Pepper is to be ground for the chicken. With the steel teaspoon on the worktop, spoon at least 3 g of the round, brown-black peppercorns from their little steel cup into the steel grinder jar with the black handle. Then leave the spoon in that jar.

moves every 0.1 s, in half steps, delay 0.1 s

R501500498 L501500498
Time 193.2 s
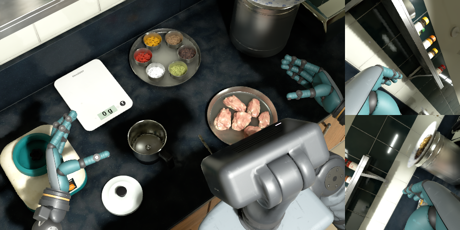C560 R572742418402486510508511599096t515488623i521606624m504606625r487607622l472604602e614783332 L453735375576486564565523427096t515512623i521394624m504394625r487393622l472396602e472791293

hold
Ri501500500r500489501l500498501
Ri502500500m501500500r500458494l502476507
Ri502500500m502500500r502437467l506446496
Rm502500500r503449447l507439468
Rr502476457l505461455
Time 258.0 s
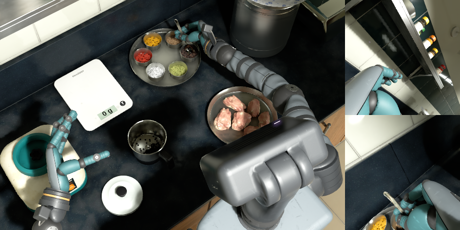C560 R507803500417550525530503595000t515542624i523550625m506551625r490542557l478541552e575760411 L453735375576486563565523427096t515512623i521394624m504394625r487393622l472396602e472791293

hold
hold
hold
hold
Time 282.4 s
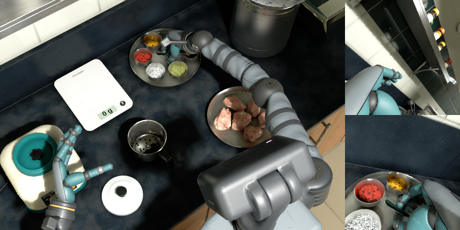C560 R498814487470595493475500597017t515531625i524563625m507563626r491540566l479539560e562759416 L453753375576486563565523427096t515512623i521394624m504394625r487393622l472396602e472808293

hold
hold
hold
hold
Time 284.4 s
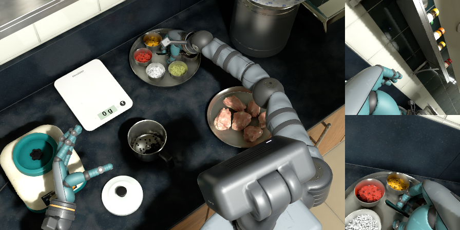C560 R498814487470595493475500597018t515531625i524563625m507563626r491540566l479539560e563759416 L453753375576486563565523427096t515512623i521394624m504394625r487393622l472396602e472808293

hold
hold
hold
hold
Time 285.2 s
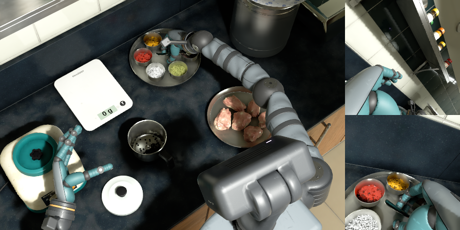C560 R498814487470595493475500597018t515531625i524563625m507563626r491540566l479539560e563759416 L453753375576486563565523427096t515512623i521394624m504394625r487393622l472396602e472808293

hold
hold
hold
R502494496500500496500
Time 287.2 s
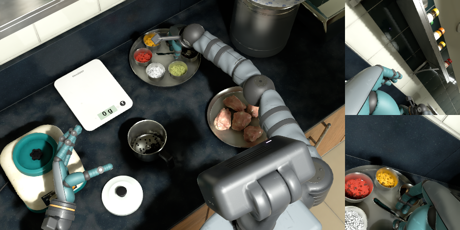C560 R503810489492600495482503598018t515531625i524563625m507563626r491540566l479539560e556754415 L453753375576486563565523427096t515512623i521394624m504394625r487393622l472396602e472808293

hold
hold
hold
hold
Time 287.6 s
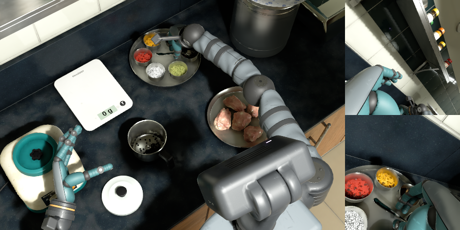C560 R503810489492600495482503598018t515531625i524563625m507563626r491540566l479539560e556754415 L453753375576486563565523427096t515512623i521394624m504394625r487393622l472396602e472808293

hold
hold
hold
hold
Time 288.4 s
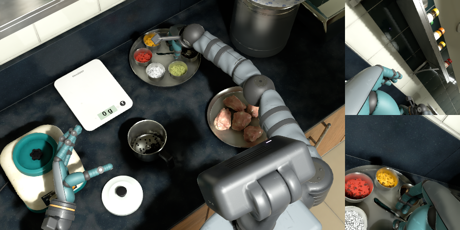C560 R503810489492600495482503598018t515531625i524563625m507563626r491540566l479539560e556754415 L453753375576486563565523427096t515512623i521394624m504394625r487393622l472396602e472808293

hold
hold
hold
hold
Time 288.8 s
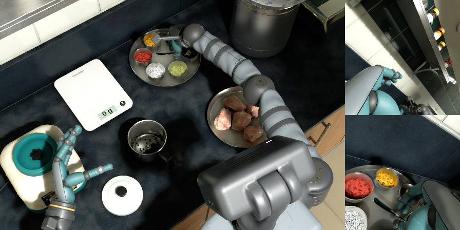C560 R503810489492600495482503598018t515531625i524563625m507563626r491540566l479539560e556754415 L453753375576486563565523427096t515512623i521394624m504394625r487393622l472396602e472808293

hold
hold
hold
hold
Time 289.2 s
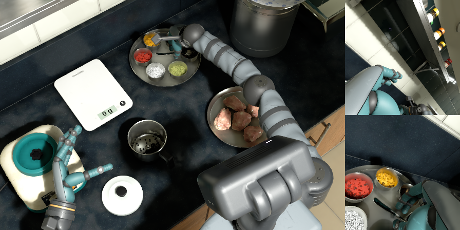C560 R503810489492600495482503598018t515531625i524563625m507563626r491540566l479539560e556754415 L453753375576486563565523427096t515512623i521394624m504394625r487393622l472396602e472808293

hold
hold
hold
hold
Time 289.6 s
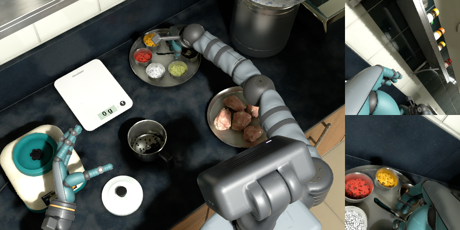C560 R503810489492600495482503598018t515531625i524563625m507563626r491540566l479539560e556754415 L453753375576486563565523427096t515512623i521394624m504394625r487393622l472396602e472808293

hold
hold
hold
hold
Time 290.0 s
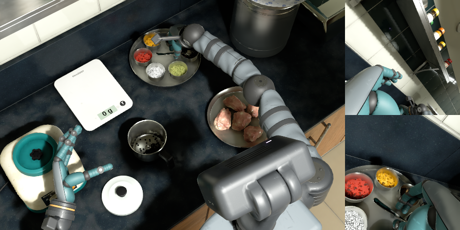C560 R503810489492600495482503598018t515531625i524563625m507563626r491540566l479539560e556754415 L453753375576486563565523427096t515512623i521394624m504394625r487393622l472396602e472808293

Rt500506500i500495500m500495500
Rm500494500
Rt500506500i500495500m500494500
Rt500505500i500494500m500494500
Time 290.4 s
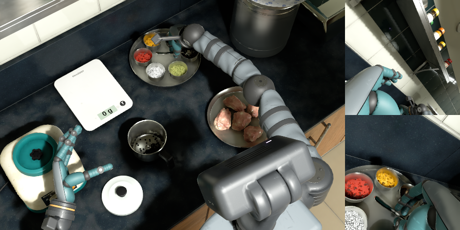C560 R503810489492600495482503598007t515536625i524559626m507558626r491540566l479539560e556754415 L453753375576486563565523427096t515512623i521394624m504394625r487393622l472396602e472808293

Rt500505500i500495500m500494500
Rt500502500i500494500m500494500
Rt500505498i499498499m499498498
Rt501510496i499497498m499497497r499500498l500501498
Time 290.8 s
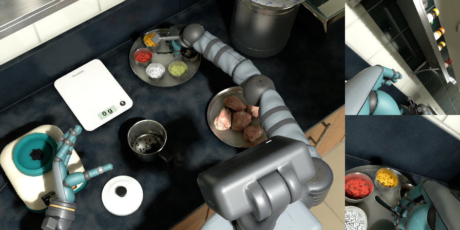C560 R503810489492600495482503598003t515537625i524555626m506554626r491540566l479539560e556754415 L453753375576486563565523427096t515512623i521394624m504394625r487393622l472396602e472808293

Rr500500497l501500497
Rt501508498i499497499m500496499l501500497
Rm500497499r500500497l501500497
Rr500500497
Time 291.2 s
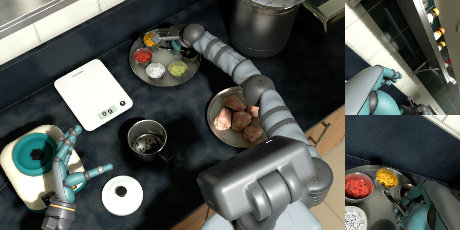C560 R503810489492600495482503598000t515543623i523553625m506552625r491540563l479539556e556754415 L453753375576486563565523427096t515512623i521394624m504394625r487393622l472396602e472808293

Rl500500498
Ri500497499r500500497l500500498
Rl500501498
Rr499501498
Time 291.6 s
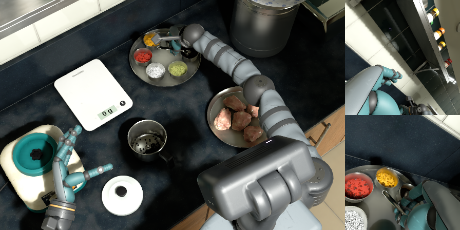C560 R503810489492600495482503598000t516543624i523553625m506551624r491540559l479540553e556754415 L453753375576486563565523427096t515512623i521394624m504394625r487393622l472396602e472808293

Rl500501499
Rr500501499l500501499
Rr500501499
Rr500502499
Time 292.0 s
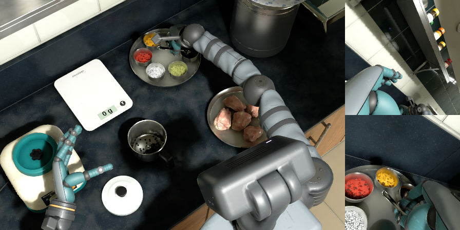C560 R503810489492600495482503598000t516543624i523553625m506551624r490541558l478541552e556754415 L453753375576486563565523427096t515512623i521394624m504394625r487393622l472396602e472808293

hold
hold
Rt500502499i500499500m500500499r500500502l500500501
Rt500496500i500503500m500504500
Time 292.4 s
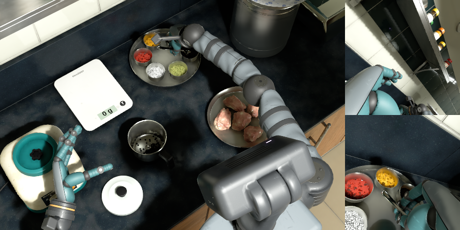C560 R503810489492600495482503598000t515543624i524553625m506552624r490542558l478541552e556754415 L453753375576486563565523427096t515512623i521394624m504394625r487393622l472396602e472808293

Rt500492501i500506500m500507501r500499505l500499504
Rt500492501i500506500m500507501
hold
Rr500500502l500500502
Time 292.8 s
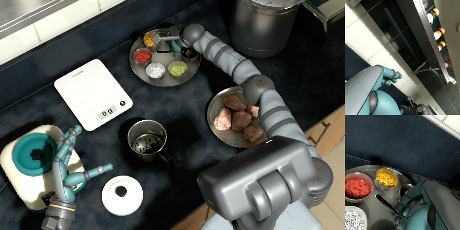C560 R503810489492600495482503598010t515535624i524559625m506559625r490541562l478540556e556754415 L453753375576486563565523427096t515512623i521394624m504394625r487393622l472396602e472808293

Rr500500502
Rl500500502
Rr500500502
Rr500499501
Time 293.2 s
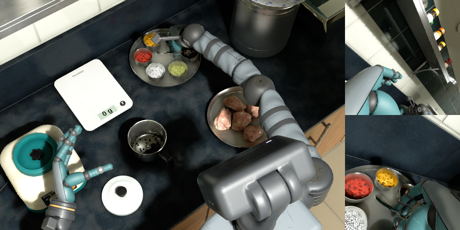C560 R503810489492600495482503598010t516534624i524559625m506560625r490541565l478540558e556754415 L453753375576486563565523427096t515512623i521394624m504394625r487393622l472396602e472808293

Rr500499501
Rr500499501l501499501
hold
hold
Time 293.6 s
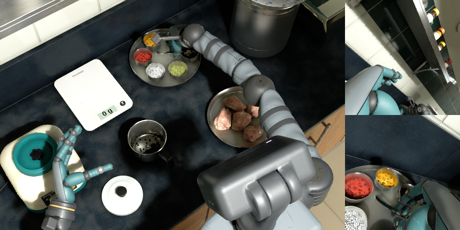C560 R503810489492600495482503598010t516534624i524559625m506560625r490540566l479539559e556754415 L453753375576486563565523427096t515512623i521394624m504394625r487393622l472396602e472808293

hold
hold
hold
hold
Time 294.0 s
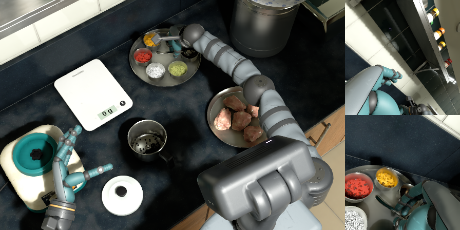C560 R503810489492600495482503598010t516534624i524559625m506560625r490540566l479539559e556754415 L453753375576486563565523427096t515512623i521394624m504394625r487393622l472396602e472808293

hold
R505498496501504503500
R505496498499508506500
hold
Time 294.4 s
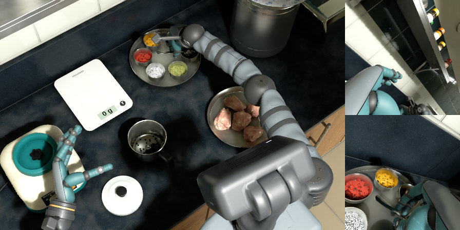C560 R503810489490599495484503599010t516534624i524559625m506560625r490540566l479539559e556754415 L453753375576486563565523427096t515512623i521394624m504394625r487393622l472396602e472808293

hold
hold
Rt500501500
Rt500503500i500499500m500499500r500500499l500500499
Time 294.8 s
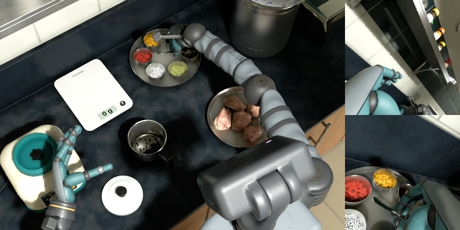C560 R503810489489599495485503599010t516534624i524559625m506560625r490540566l479539559e556754415 L453753375576486563565523427096t515512623i521394624m504394625r487393622l472396602e472808293

Rt499502500m500498500r499500500l501500500
Rt500503499r500500499l501500500
Ri500499500r500500499l500500499
Rt500501500i500501500r500500501l500500501
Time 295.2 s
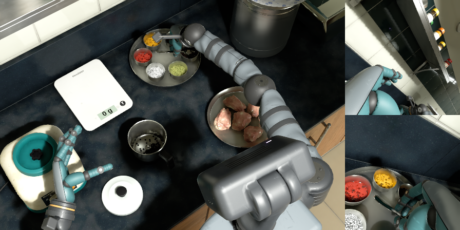C560 R503810489489599495485503599006t515538624i524558625m506558625r490540565l479539559e556754415 L453753375576486563565523427096t515512623i521394624m504394625r487393622l472396602e472808293

Rt500501500i500499500r500500499l500500499
hold
Rm500499500r500500497l500500498
Rt500502500r500501498
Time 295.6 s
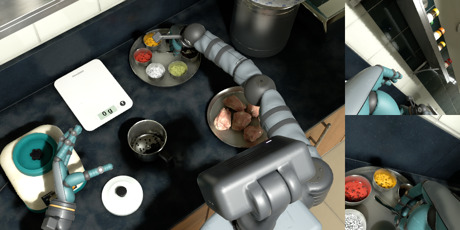C560 R503810489489599495485503599005t515538624i524558625m506558625r490540564l479539558e556754415 L453753375576486563565523427096t515512623i521394624m504394625r487393622l472396602e472808293

hold
hold
Rt500502499i500498499m500498499l500501499
hold
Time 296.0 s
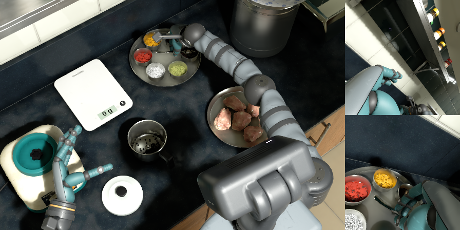C560 R503809489489599495485503599004t515538624i524558625m506557625r490541563l478539557e556754415 L453753375576486563565523427096t515512623i521394624m504394625r487393622l472396602e472808293

hold
Rm500499500
Ri500499500
hold
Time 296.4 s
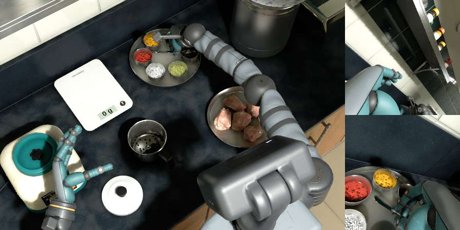C560 R503810489489599495485503599004t515538624i524557625m506557625r490541563l478540556e556754415 L453753375576486563565523427096t515512623i521394624m504394625r487393622l472396602e472808293

hold
hold
hold
hold
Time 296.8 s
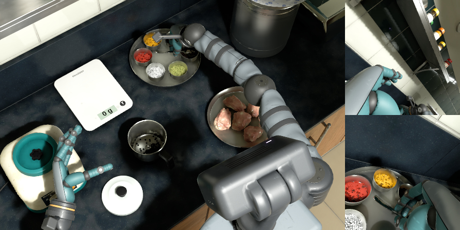C560 R503810489489599495485503599004t515538624i524557625m506557625r490541563l478540556e556754415 L453753375576486563565523427096t515512623i521394624m504394625r487393622l472396602e472808293

hold
hold
hold
hold
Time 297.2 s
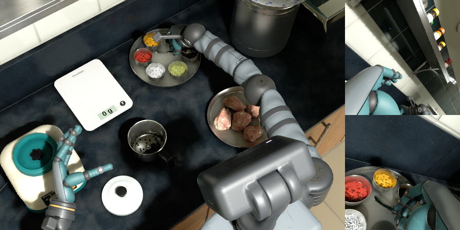C560 R503810489489599495485503599004t515538624i524557625m506557625r490541563l478540556e556754415 L453753375576486563565523427096t515512623i521394624m504394625r487393622l472396602e472808293

hold
hold
hold
hold
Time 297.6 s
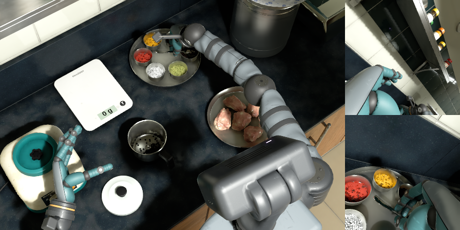C560 R503810489489599495485503599004t515538624i524557625m506557625r490541563l478540556e556754415 L453753375576486563565523427096t515512623i521394624m504394625r487393622l472396602e472808293

hold
hold
hold
hold
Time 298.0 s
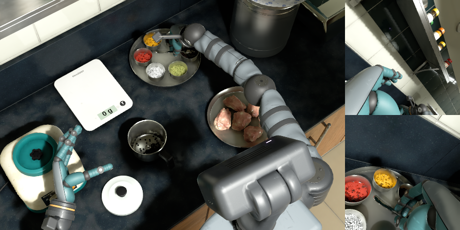C560 R503810489489599495485503599004t515538624i524557625m506557625r490541563l478540556e556754415 L453753375576486563565523427096t515512623i521394624m504394625r487393622l472396602e472808293

hold
hold
hold
hold
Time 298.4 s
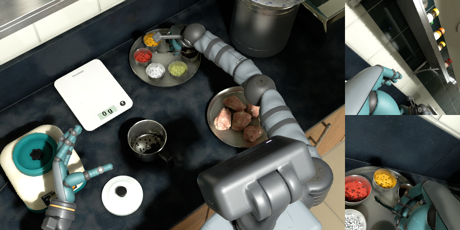C560 R503810489489599495485503599004t515538624i524557625m506557625r490541563l478540556e556754415 L453753375576486563565523427096t515512623i521394624m504394625r487393622l472396602e472808293

hold
hold
hold
hold
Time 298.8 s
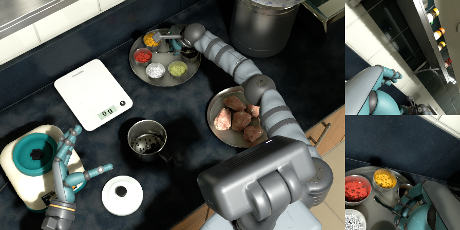C560 R503810489489599495485503599004t515538624i524557625m506557625r490541563l478540556e556754415 L453753375576486563565523427096t515512623i521394624m504394625r487393622l472396602e472808293

R503498495506502501500
R504498493512504502500
R505500491516506504500e533494511
R504500493520508504500
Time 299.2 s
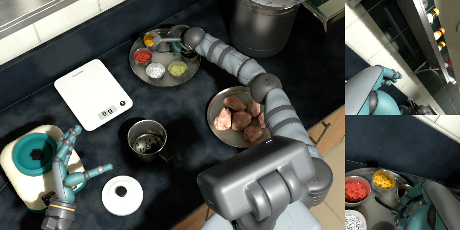C560 R504810489488599503488495599004t515538624i524557625m506557625r490541563l478540556e562753417 L453753375576486563565523427096t515512623i521394624m504394625r487393622l472396602e472808293

R504498493522508505500
R502500492524510506500
R502500492524510506500 L501500498
R504502493524510506500t501503500i499499500
